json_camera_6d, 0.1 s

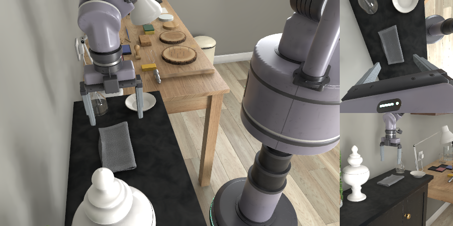R -137 7 694, 0 77 63, 97 -15 18, 110. Camera 1498, 0 -77 -64
{"arm": {"position": [-0.137, 0.007, 0.694], "rotation": [-0.237, -0.616, 0.751, 0.971, -0.150, 0.184], "gripper": 0.110}}

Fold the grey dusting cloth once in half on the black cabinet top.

{"done": true}
